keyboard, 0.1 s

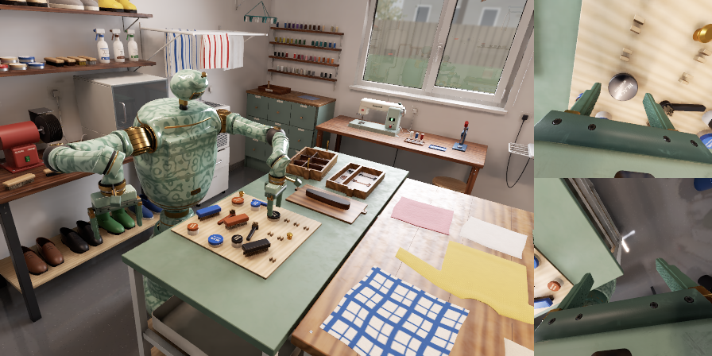R -398 583 844, 1 100 0, -77 0 -64, 110. L 76 700 1214, 0 100 -1, -44 -1 -90, 74. Base. Camera 757, 3 42 91, 100 -7 0

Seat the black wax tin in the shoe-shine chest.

L> f9
